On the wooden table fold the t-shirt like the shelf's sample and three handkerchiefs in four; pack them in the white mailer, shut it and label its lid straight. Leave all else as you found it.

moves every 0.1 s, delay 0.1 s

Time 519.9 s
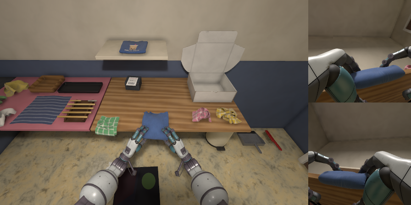C543 R519689376435505576497400504083t521505653i530608655m506610654e579658244 L489689377564505577497600496084t521494653i529390654m506390654e419656248 E500543

R500499496 L500499494
R500499496i500501500 L500499496
Ri500502500 L500500498
hold
hold
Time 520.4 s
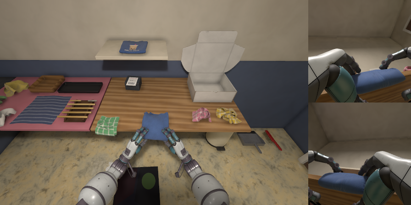C543 R519689375435505576497400504084t521505653i530609655m506609654e579658242 L489689375564504577498600496084t521494653i530390654m506390654e418656246 E500543

hold
hold
Rm499500500 L500500499
hold
L500500499
hold
Rm500501500
hold
Rm501501500
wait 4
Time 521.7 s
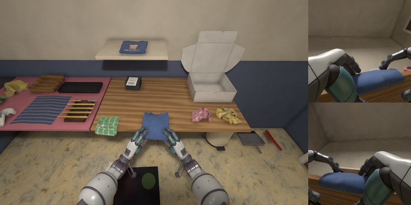C543 R519689375435505576497400504084t521505653i530610655m506611654e579658242 L489689374564504577498600496084t521494653i530390654m506390654e418656245 E500543

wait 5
R501499499t500505500i500498499m500496500 L500499500500500501500t500497500i500505500m500504500
R501497499499500500500t500507500i500497499m500495500 L500498499t500495500i500506500m500505500
R500497499i500496500 L500497499i500506500m500505500
R500497499t500506500i500494500m500495500 L500498499t500496500i500506500m500505500
R500497499t500505500i500494500m500495500 L500498500t500496500i500506500m500505500
R500497500t500505500i500495500m500495500 L500497499t500496500i500506500m500505500
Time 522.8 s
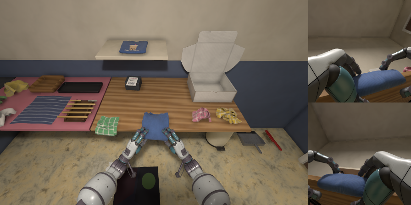C543 R519688374435505576497400504071t521513653i530604654m506605654e580658241 L489688374564505577497600496072t522489653i530398654m506396654e417656244 E500543

R500497500t500504500i500495500m500495500 L500497499t500496500i500505500m500505500
R500497499t500504500i500495500m500495500 L500497499t500496500i500505500m500505500
R500497499t500504500i500495500m500495500 L500497500t500496500i500504500m500505500
R500497499i500495500m500495500 L500497500t500496500i500504500m500505500
R500497499t500504500i500495500m500495500 L500497499t500496500i500504500m500505500
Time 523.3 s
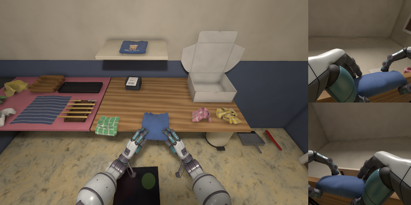C543 R519686374435505576497400504058t521519653i530596654m506598655e581658240 L489686374564505577497600496059t522484653i530406654m506404655e416656243 E500543

R500497499i500496500m500495500 L500497499t500496500i500504500m500505500
R500497499t500504500i500495500m500495500 L500497499t500495500i500504500m500505500
R500497499i500496500m500495500 L500497500t500495500i500504500m500505500
R500498499t500504500i500496500m500495500 L500498500t500495500i500504500m500505500
R500497500t500504500i500496500m500495500 L500497500t500495500i500504500m500505500
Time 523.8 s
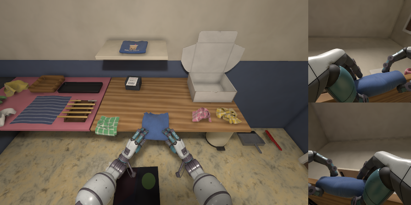C543 R519685374435505576497400504046t521523653i530589654m506591655e582658238 L489685373564505577497600496046t522477653i530412654m506411655e415656242 E500543

R500497500i500496500m500495499 L500497500t500495500i500504500m500505500
R500497500t500504500i500496500m500494499 L500497500t500495500i500504500m500505500
R500498500t500504500i500496500m500495500 L500497499t500495500i500504500m500505500
R500497500t500504500i500496500m499496500 L500497499t499495500i500504500m500505500
R500497500t500504500i500496500m499496500 L500497500t499495500i500504501m500506500
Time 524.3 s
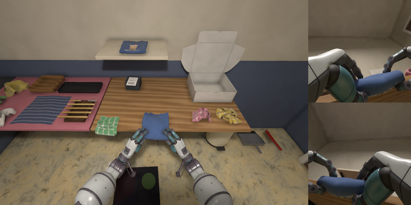C543 R519683374435505576497400504035t521528653i530583654m506584654e582658238 L489683373564505577497600496033t522471653i530418654m506418655e414656242 E500543

R500497500t500504500i500496500m500495500 L500498500t500495500i500504501m500506500
R500497500t500504500i500496500m500495500 L500498500t500494500i500505500m500506500
R500497500t500504500i500496500m500495500 L500498500t500494500i500507500m500506500
R500497500t500504500i500495500m500495500 L500497500t500494499i500507499m500506499
R500497500t500505500i500495500m500494500 L500497500t500494499i500507499m500507499
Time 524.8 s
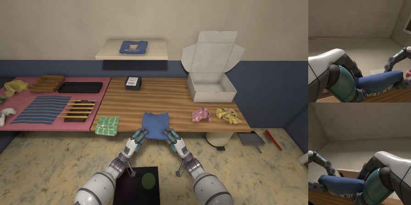C543 R519682374435505576497400504024t522533653i529578655m506578655e583658237 L489682373564505577497600496018t521464654i530424655m506426655e413656241 E500543

R500497500t500505500i500495500m500494500 L500497500t500494499i500507499m500507499
R500497500t500505500i500495500m500494499 L500497500t500495500
Rt499506500i500494500m500493499 Lt500498500i500506500m500507499
Rt499506500i500494500m500493499 Lt500499500i500506500m500507499
Rt500507499i500493499m500494499 Li500507499m500507499
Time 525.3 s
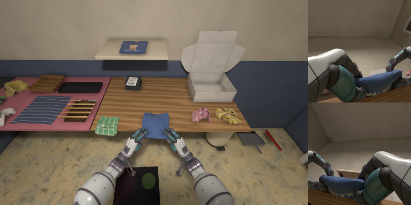C543 R519680374435505576497400504013t521538654i530571655m505571655e583658237 L489680373564505577497600496011t521463654i530430656m506431656e413656241 E500543

Rt500503499i500492499m500493499 Li500509498m500502498
Ri500492499m501498499 Lt501490498i500506498m500504498
Rt501508498i500495498m501497498 Lt501484496i499508497m501506497
Rt502515497i500493497m501495497 Lt502479495i499510496m501508497
Rt502520495i500491496m500493497 Lt502480495
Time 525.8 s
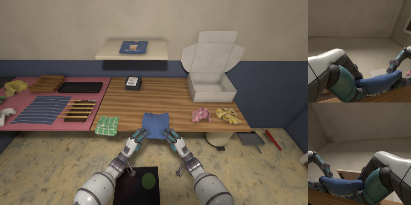C543 R519680373435505576497400504011t521537654i530567655m506569655e583658237 L489680373564505577497600496009t521463654i530434655m506433656e413656241 E500543

Rt502520495i499489496 Li500511496
hold
Rm501492497 Lt502481495i499512496m500509496
hold
hold
Li499513495
Rt502518495
hold
hold
hold
hold
Ri500487495
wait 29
R500496501497500499500 L500495501497500500500
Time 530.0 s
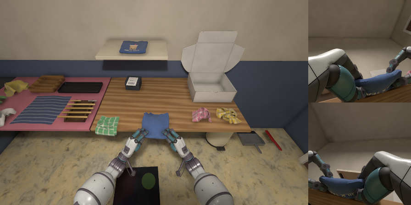C543 R519680374435505576497400504008t521541654i530568655m506569656e583658237 L489680373564505577497600496008t521462654i529434655m505433656e413656241 E500543

R500490501493500499500 L499489501493500500500
R501482501490500500500 L499482501489499500500
R501477500487500500500 L499477501487499500500t502480494
R501474501486500500500m500493497 L499474501486500500500
R500474501485500500500 L499473502485500500500
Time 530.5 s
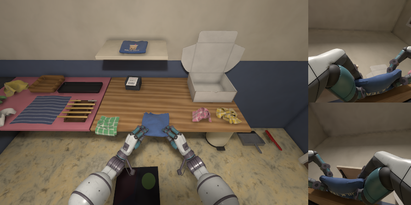C543 R519673374435518574496402520007t521540654i530568655m506567655e592657229 L489673374563518575497598480007t520462654i529434655m505434656e405654234 E500543

R500475502485501500500 L499475501485499499500
R501475503485501500500 L499475502485499500500
R500476502485501500500 L499475502485500500500
R499476503485500500500 L498475503485499500500
R499477503485500499500 L498477503485499500500
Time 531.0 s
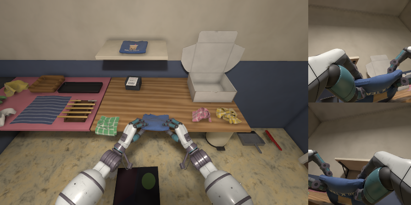C543 R519661375436537567496411546007t520540654i530568655m506567655e605652227 L489661375563538568497589454007t520462654i529435655m505434655e397651229 E500543

R500477504486501499500 L498477503486499500500
R499477503486501499500 L498476504486499500500
R498477504485501500500 L498478503485499500500
R497477504485500500500 L496477504485499500500
R497478504485500499500 L496478504485500500500
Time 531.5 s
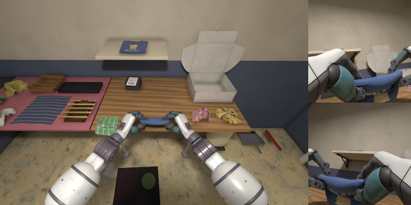C543 R518650376436554555497427568007t520540654i530567655m506567655e618644236 L488650376562554556498573432007t520462654i529435655m505434655e393649232 E500543

R495479504485501498500 L495479504485500501500
R494479503485501498500 L493479503485499501500
R492479503485501498500 L491479502485499501500
R491479503485501498500e511481534 L490478503486499502500
R489480503485501498500e506482535 L489480503485499502500
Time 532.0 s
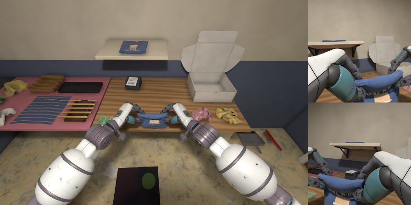C543 R515639377439568539496448585007t520540654i530567655m506567655e625634251 L484639377561568540498552415007t520462654i529435655m505435655e388644241 E500543

R488481503485501498500 L488482503485499502500
R485482501485500498500 L486482502485499502500
R483485501485500498500 L483484501485499502500
R480488499487501498500 L480486499487499501500
R478490498489501498500 L477490497489499501500
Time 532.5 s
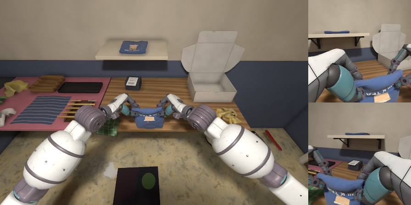C543 R507631377441578521496472596007t520540654i530567655m506567655e622629268 L477631377558578522498528404007t520462654i529435655m505435655e380636252 E500543

R473494495491500498500 L473495495490500501500
R470496495492500498500 L470496495492500501500
R467500494493500498500e474504522 L467499494493500501500
R466502493493500499500e474504520 L467501493493500501500
R471503494494500499500 L472502494494500501500
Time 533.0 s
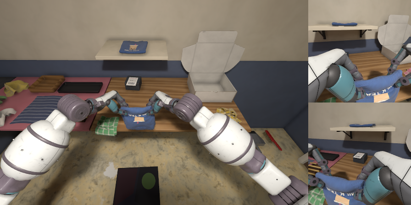C543 R492629374443582509496487599006t520540654i530567655m506567655e609631279 L462629374557582510499513401007t520462654i529435655m505435655e369627251 E500543

R480502495496500499500 L479501496496500501500
R490500498 L489501497
hold
hold
hold
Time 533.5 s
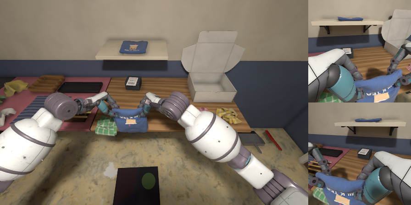C543 R485630373444583505496492600006t520540654i530567655m506567655e604632282 L455630372556583506499508400007t519462654i529435655m505435655e365624249 E500543

hold
hold
hold
hold
hold
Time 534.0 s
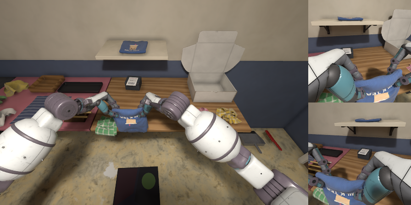C543 R485630373444583505496492600006t520540654i530567655m506567655e604632282 L455630372556583506499508400007t519462654i529435655m505435655e365624249 E500543

hold
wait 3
R501504496498500500500 L500505497498500500500
R501509493496500500500 L500510494496500500500
R501516490493500500500 L499516490493501500500
R502520489492500500500 L499520490492501500500
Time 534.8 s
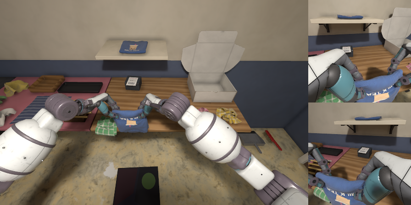C543 R485633371444583502496495600006t520540654i530567655m506567655e605633280 L455633370556583503498505400007t519462654i529435655m505435655e364624248 E500543

R502523492491500500500 L499524493491500500500
R501525497491500500500 L500525497491500500500
R501523505492500500500 L500523505492500500500
R500522510492500500500 L499522511492500500500
R500517517491500499500 L499518516491500500500
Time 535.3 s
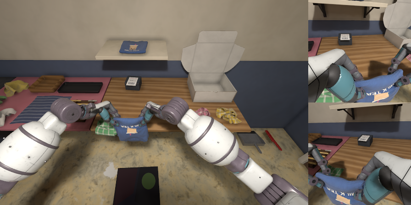C543 R485645369443582490497510599006t520540654i530567655m506567655e603635280 L455645369557582490498489401007t520462654i529435655m505435655e367625251 E500543

R500513522490500499500e490491520 L499513522491500501500
R500510526490500499500e489488524 L500510526490500501500
R501509528490500499500 L500509528490500501500
R501508528491500499500 L499508528490500501500
R500508528491500499500 L499507528491500501500
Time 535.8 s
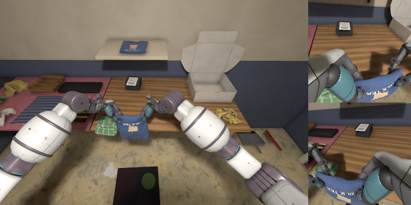C543 R485651380444579475496528596006t520540654i530567655m506567655e596630291 L455651380556579476498472404007t520462654i529435655m505435655e375624267 E500543

R500510527491500498500 L499509527491500501500
R500510527491500498500 L499510526491500502500
R500511527491499498500 L500512526491500502500
R501513526491499499500 L500512526492500502500
R500513526492500499500 L500514526492501501500
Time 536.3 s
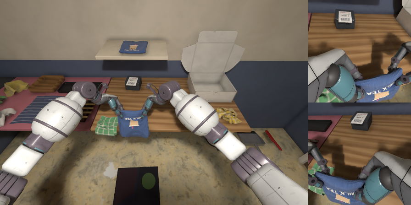C543 R485656394446575461496544590006t520540654i530567655m506567655e585624302 L455656393554575462498456410007t520462654i529435655m505435655e385621284 E500543

R501514526492500498500 L499514526492501501500
R500514525492500498500 L500514525491500502500
R500515524492500498500 L500515524491500502500
R501516524492500499500 L500516523492500501500
R501517524492500499500 L500517523492500501500
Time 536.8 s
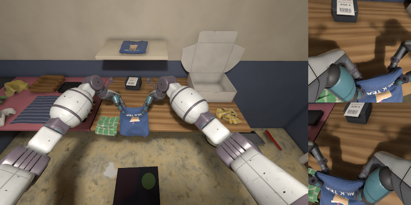C543 R485664406448569449496558582006t520540654i530567655m506566655e571615313 L455664406553568450497442418007t520462654i529435655m505435655e399615301 E500543

R500518523491500499500 L500518523491500501500
R500518522491500499500 L500518522491500501500
R501515519493501499500 L500516518493500501500
R501511513496501499500 L500511512495500501500
R501505505498500499500 L499505506
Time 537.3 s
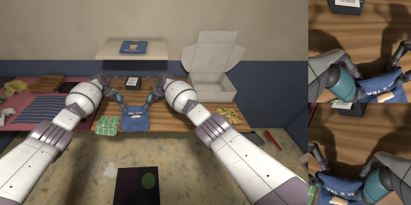C543 R485672416448560439496570572006t520540654i530567655m506566655e552601324 L455672416553560440497430428007t520462654i529435655m505435655e417603318 E500543

hold
R501500500
hold
hold
L500501500
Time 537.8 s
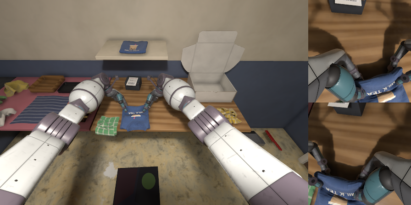C543 R485672417448559439496570571006t520540654i530567655m506566655e550599325 L454673417552560440498430429007t520462654i529435655m505435655e418602319 E500543

hold
hold
hold
L500499501
R500499501t503516495i500492497m500497498 Lt503483496i500508497m501504498
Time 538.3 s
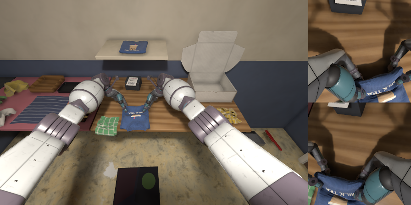C543 R485673417448560439497570571006t520540654i530567655m506566655e550600325 L455673417552560440498430429007t520462654i529435655m505435655e418602319 E500543

R500498502t502505498i500503499m500506499 L500498502t502493498i501496499m501494499
R500497503t502496499i500513500m500514500 L499498502t502502499i501487500m501486500
R501497503t501494500i499515500m500515500 L499497503t501504499i500481501m500486499
R502498503t501492499i499513499m500513500 L498498503t501506499i500485499m500487499
R504499503t500495500m500511501 L497498504t500505500m500489500
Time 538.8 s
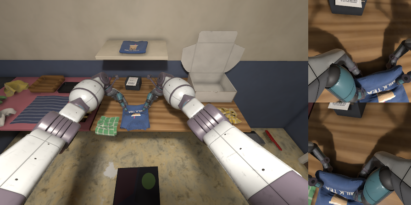C543 R485671419448560439496570571022t521536653i530580655m506577654e549597326 L454672418553560440498430429022t521464653i530420656m506423654e419600321 E500543

R506500504t500498500i500501500m500510501 L494499504t500502500i500499499m500490500
R509500505 L491500505i500502500
R511500506t500503500i500502500m500506501 L489500505t500497500i500499500
R513500505t500506499i500500499m499500501 L487500505t500493499i500501499m499499501
R514499504t500509498i500498499m499497500 L486499505t501489498i500503499m499502501
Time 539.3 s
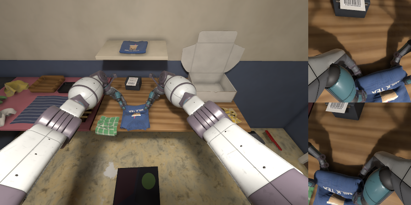C543 R489670421448560439496570571030t522534653i529584654m506583653e549594328 L450670421552560440498430429030t521466653i530416654m506416653e420595324 E500543

R515498504t501509498i500496499 L486498504t501487497i500507499m500505500
R516495503t501507498i500496499 L485495503
R515491501t500493501i500500501m500502501 L485491501t499509502i500499501m500500501
R514489499t499491502 L485488499
R512482497 L488481497
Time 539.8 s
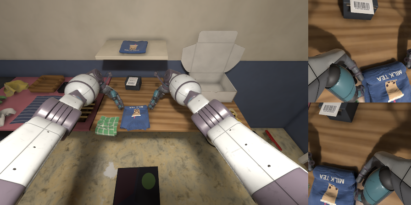C543 R497668422448560439497570571021t522540652i529582654m506581654e555595327 L442668422552560440498430429018t522458652i530420654m506419654e419591325 E500543

R510477495e529509494 L490476495
R506483496e520505496 L493483495
Re507501499
L501500500
hold
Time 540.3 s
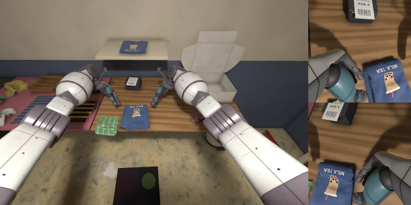C543 R500660420448560439497570571028t521534653i529582655m506582655e563598326 L439660420552560440498430428027t521466653i530418654m506418655e411594321 E500543

hold
R500499499
hold
R501497498502500500500t500497500i500503500m500503500 L500497498502500500500t500503500i500497500m500497500
R503492494506500500500t500493500i500506500m500506500 L499492494505500500500t500506500i500494500m500493500
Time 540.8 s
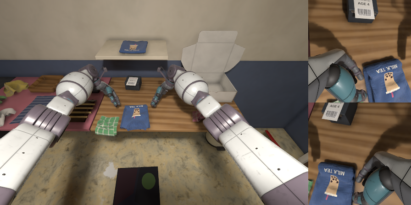C543 R500660420448560439496570571028t521534653i529583655m506583655e564599325 L439660420552560440498430429027t521466653i530418655m506418655e410595320 E500543

R507486488510500500500t500490500i500509500m500509500 L498486488509500500500t500509500i500491500m500490500
R509480483512500500500t500491500i500508500m500508500 L498479483513500500500t500509500i500491500m500491500e457528460
R510476480514500501500 L499475480515500499500
R510474477516500501500 L499474477517500499500
R512477476517500500500 L500476476517500499500
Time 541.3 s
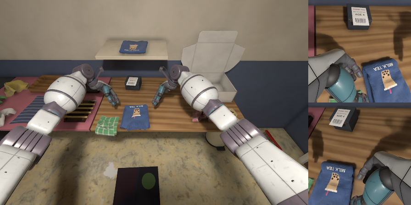C543 R504652414449572453497553585049t521523653i529593655m505593655e587612312 L439652414552572453498446416049t521476653i530407655m506407655e390609301 E500543

R513478476517500500500 L502475475517499500500
R513479475516499498500 L504476475517499501500
R514483473515499495500 L507480473517500504500
R514484473515499493500 L509482473517500505500
R514486473514498493500 L511483473517500506500
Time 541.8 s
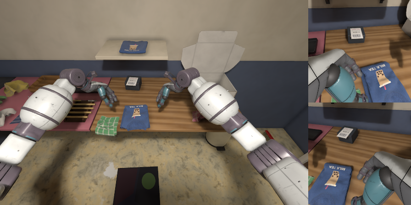C543 R511641401454586477499525597050t521523653i529593655m505593655e607618297 L440641401548585479500476403050t521477653i530407655m506407655e375616279 E500543

R514488473514498492500 L512485473516499506500
R515488473514499492500 L513485473516499506500
R515489473514499492500e529498477 L513486472516500506500
R515489473514498492500 L513486472517500506500
R515489473514498492500 L513486472517500506500
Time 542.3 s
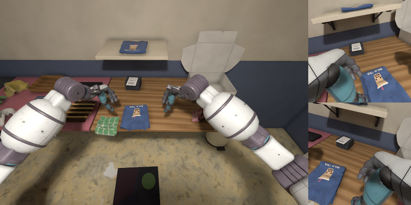C543 R519636389466594499499501600050t521523653i529593655m505593655e619618287 L446634389539592504503503400050t521477653i530407655m506407655e368619265 E500543

R515490472514499492500 L513487472517500506500
R514490473513499492500 L512488474516500506500
R511492478511499494500 L509490479513499505500
R507495486508499495500 L506493485509499503500e498504485
R504498494 L504498493504500502500e498501493
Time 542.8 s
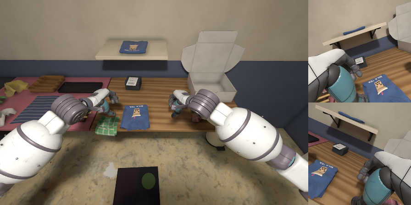C543 R527630376479595523495475597050t521523653i529593655m505593655e632617274 L452626376529590533502534406050t521477653i530407655m506407655e365624249 E500543

hold
hold
hold
hold
hold
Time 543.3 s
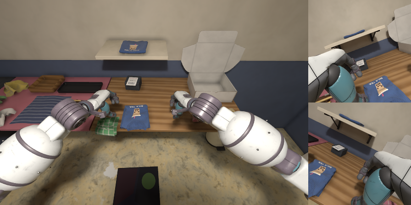C543 R528630375481595525494474596050t521523653i529593655m505593655e632617273 L452626374528590534501536407050t521477653i530407655m506407655e365624248 E500543

R500500499
hold
hold
hold
B500499500
B501495500
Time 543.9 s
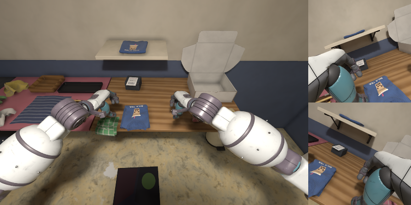C543 R528629375481595525494474596050t521523653i529593655m505593655e632617273 L452626375528590534501535407050t521477653i530407655m506407655e364624248 E500543

B502490500
B503484500
B504479500
B505475500
B506471500
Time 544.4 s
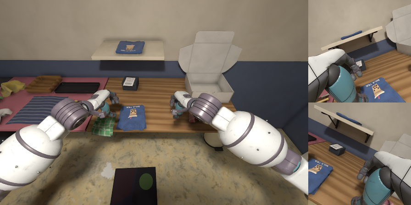C543 R528629375481595525494474596050t521523653i529593655m505593655e631617273 L452626375528590534501535407050t521477653i530407655m506407655e363624248 E500543

B507468500
B507465500
B507463500
B508462500
B508462500
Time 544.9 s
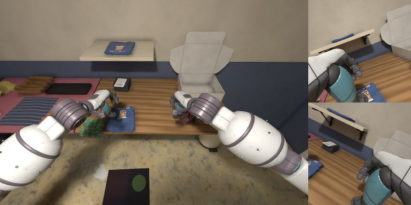C543 R528629375481595525494474596050t521523653i529593655m505593655e632617273 L452626375528590534501535407050t521477653i530407655m506407655e364624248 E500543

B507462500
L499500500 B507463500
B507465500
B507468500
B506471500
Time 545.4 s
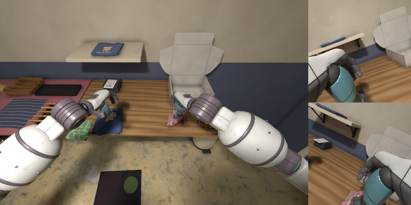C543 R528629375481595525494474596050t521523653i529593655m505593655e632617273 L452626374527590534501535407050t521477653i530407655m506407655e364624248 E500543

B505474500
B504479500
B503484500
B502489500
B501494500
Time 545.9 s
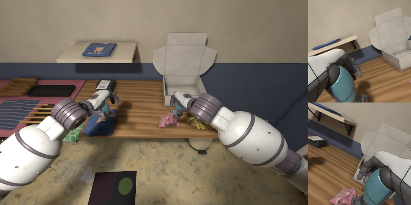C543 R528630375480595525494474596050t521523653i529593655m505593655e632617273 L452626374527590534501535406050t521477653i530407655m506407655e364624248 E500543

hold
hold
hold
hold
hold
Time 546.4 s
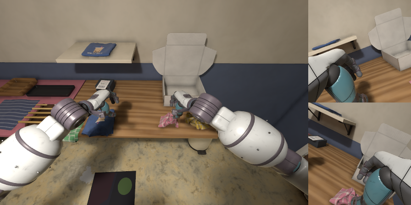C543 R528629375481595525494474596050t521523653i529593655m505593655e632617273 L452626374528590534501535407050t521477653i530407655m506407655e365624248 E500543

R501503501500496499500t500503500i500498500m500498500
R501506502500492498500i500499500m500499500
R503509503500487496500t501507500i500497500m500498500
R504511504500484495500t500501500i500499500
R504512505500482495500t500502500i500498500
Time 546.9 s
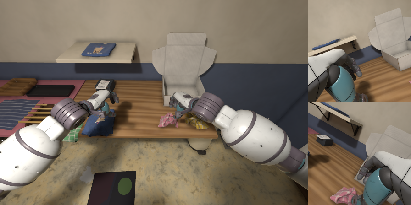C543 R529633376482596522477475594043t522528653i529591655m506591655e636612273 L452626374528590534501535407050t521477653i530407655m506407655e364624248 E500543

R504512505500482495500t500499500m500498500
R504513505500481495500
R504512505501481495500
R503512505500482495500
R503512505500482495500
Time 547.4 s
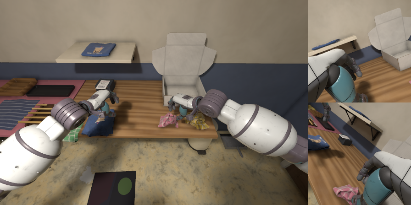C543 R530640378486598517445478581042t521527653i529590655m506589655e641604276 L452626374527590534501535407050t521477653i530407655m506407655e364624248 E500543

R504512505500482495500
R504513505500481495500e503483512
R504513505500481495500e500485513
R503512505500482495500e498489513
R503512504500482495500
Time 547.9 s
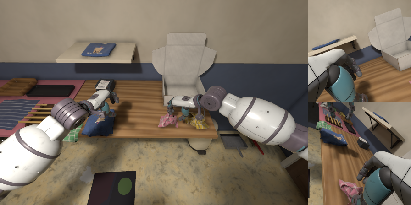C543 R532646381490599514420484557042t521527653i529590655m506589655e642596282 L452626375527590534501536407050t521477653i530407655m506407655e364624248 E500543

R503513504500482494500
R503512505500482495500
R502514504499482495500
R503514504499481496500
R502513505498481496500
